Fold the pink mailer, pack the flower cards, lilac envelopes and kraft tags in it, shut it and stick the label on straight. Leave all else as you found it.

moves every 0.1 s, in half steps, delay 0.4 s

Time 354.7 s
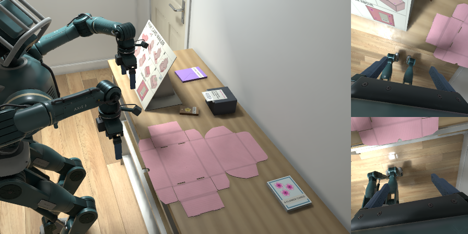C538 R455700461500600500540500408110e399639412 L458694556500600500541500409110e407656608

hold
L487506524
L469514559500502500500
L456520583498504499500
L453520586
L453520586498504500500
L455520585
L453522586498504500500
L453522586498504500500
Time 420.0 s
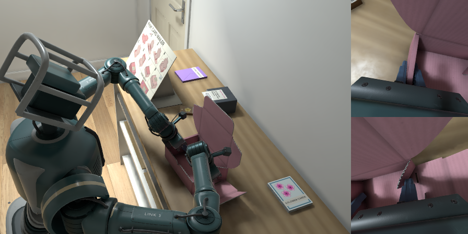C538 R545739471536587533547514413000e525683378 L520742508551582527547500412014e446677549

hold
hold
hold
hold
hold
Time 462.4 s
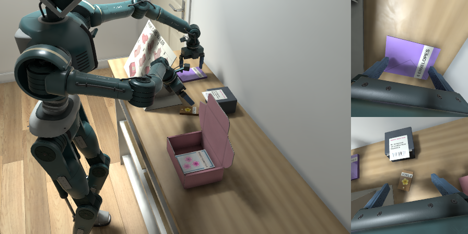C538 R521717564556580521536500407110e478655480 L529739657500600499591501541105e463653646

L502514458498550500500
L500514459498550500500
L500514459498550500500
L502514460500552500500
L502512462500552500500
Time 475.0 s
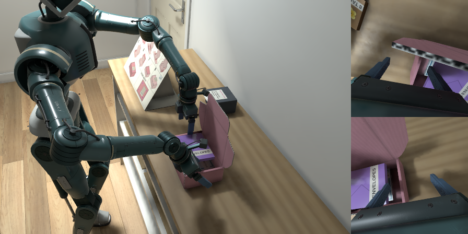C538 R532723454557580518531499405106e437654413 L519724520499600501532502405099e479645578

R500564508 L503564495
R498548508 L501548494
R497532505 L499530496
R500514498 L497514505
R504504491 L493504513
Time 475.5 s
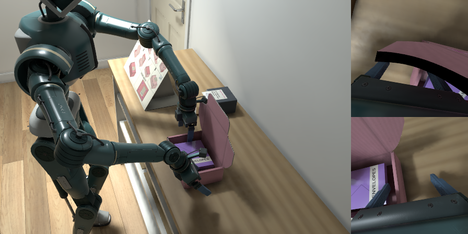C538 R532736454557580518531500405106e439659415 L519737520499600501532501405099e478653575

R506498489 L497502514
hold
hold
hold
hold
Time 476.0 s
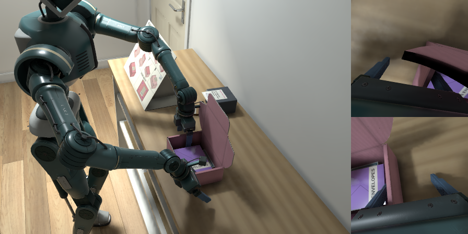C538 R533740452557580519531500405107e440660416 L518741522500600500532500405100e478655577

R498500500
hold
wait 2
R498454502 L496454499
R497408504 L492408498500500500497
R494394511499506504500 L489388502500498500500
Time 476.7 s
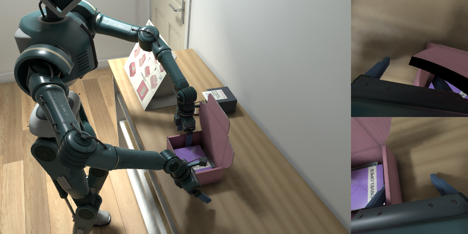C538 R533740452557580519531500405107e440660416 L518741522500600500532500405100e478655577

R485410525499516514497 L484392509500494502492e504420531
R474440550500532529500e528470512 L475398522500484502500
R461466572500548539500e559476532 L467404532502476500491
R457478581497554544500 L463406540502472500500
R454482585499556545500 L463406542500470502491
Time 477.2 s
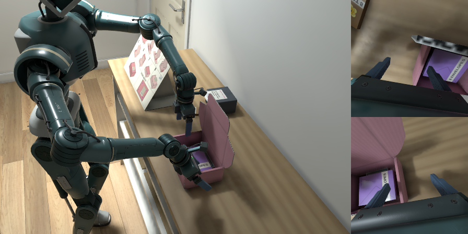C538 R531720455554583515526501403106e437653413 L516720523500600500534500406090e480640584

R455486589506558540500 L468408547500468502500
R457490593511560535500 L473412554502468502492
R456496597516562530500 L481416564502464502500
R457498600519564526500 L489420573502458502492
R457500601520564522500 L498428581502454500500e464454566
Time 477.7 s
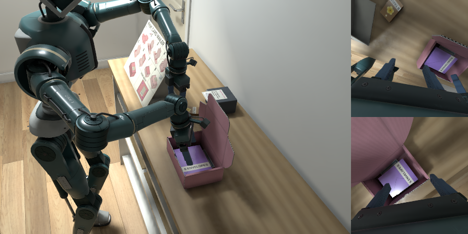C538 R520713476523597497476503403104e454649425 L507694533500600500557500418072e477619599

R459500600522564521500 L505436587502452500493e461460563
R459500600522564523500 L511440588502452502500e461472563
R463500601522562523500 L514442591502454502493e463480560
R469502604521558518500 L516444593502454502500e462482556
R473504605518554514500 L514444593502454502493e461484551
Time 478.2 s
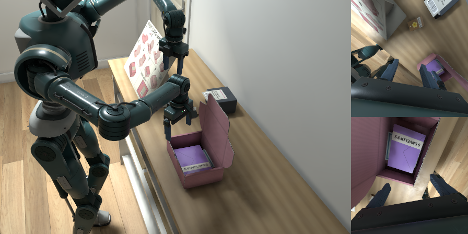C538 R508712503501600508425506435104e464652437 L504673553500600500584500446050e468607617

R480506608516546509500 L514442591502456500500e462486545
R488508610515538505500 L514446584502458500500e466488538
R496512609516536503500 L508468553502474500500
R507516606514534501500 L502490519500490500500
R534520595510524500500
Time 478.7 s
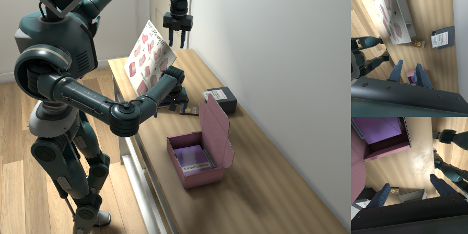C538 R500713531495596527402500482104e470657448 L508657578498600500599502487035e457602632

R559526583506512499500
R578534571502506498500
R582544557
R568566548
R547578542
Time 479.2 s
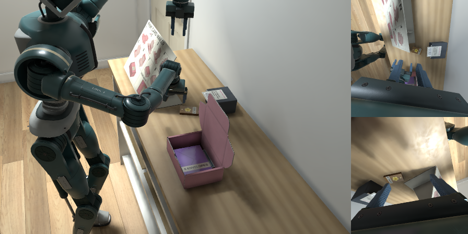C538 R506718558502593537400499506104e476663468 L509653585498600500600502499035e454601635

R524554523
R509520506500500498500
hold
hold
hold
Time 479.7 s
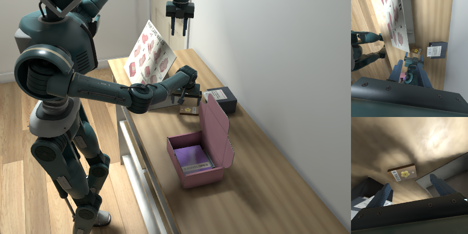C538 R520733571502593537400499507104e474669491 L509653585498600500600502499035e454601635

hold
R502500498
R504500499
hold
hold
hold
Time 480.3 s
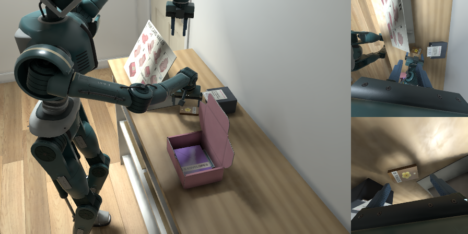C538 R521734571503593537400500507104e474669491 L509653585498600500600502499035e454601635

R511524508500498500500
R521550517500496500500
R515556515
R507544506
R502526500
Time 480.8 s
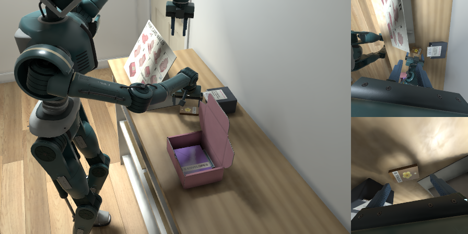C538 R522735571503593537400500507104e474670493 L509653585498600500600502499035e454601635

hold
hold
R500500500500500500476
hold
hold
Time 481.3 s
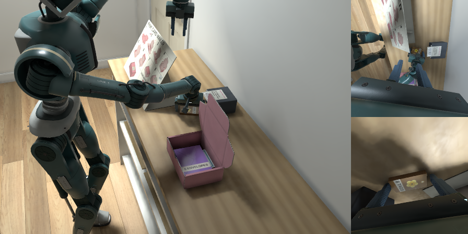C538 R524745573502593537400500505104e470673503 L509653585498600500600502499035e454601635

hold
hold
hold
R500500500500500500493
hold
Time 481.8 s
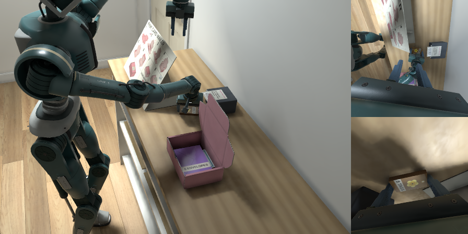C538 R524745573502593537400500505087e470673503 L509653585498600500600502499035e454601635

R500500500500500500504
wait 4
R495472497
R487444491
R476426477
R462422464
R451424449500502500500
R441434439500504502500
R434452432500508502500
R434466423500514502500
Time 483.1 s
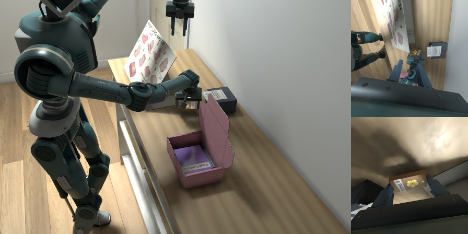C538 R521733570503593537400500506087e475668487 L509653585498600500600502499035e454601635

R450478412500528502500
R475484401500542502500
R503492394500554502500
R521498394500560502500
R532502394500562502500e464488434
